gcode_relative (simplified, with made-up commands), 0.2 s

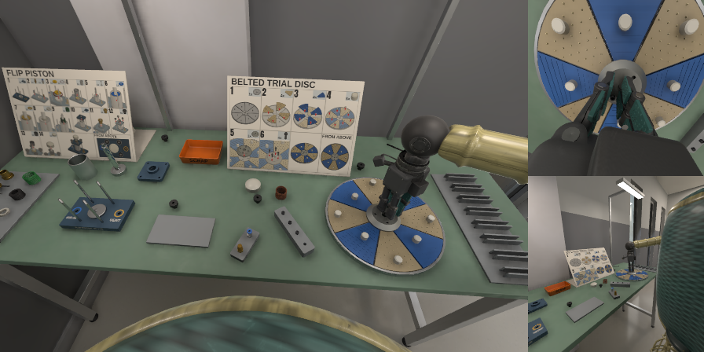R 603 -199 56, -7 -6 -100, -66 75 0, 16. Base. Head 17 47. Camera 127 22 601, 66 20 -73, 29 -96 0

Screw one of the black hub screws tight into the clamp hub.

G91 G1 X1.6 Y-0.4 Z0.4 A0.2 B0.2 C6.3 S15.9
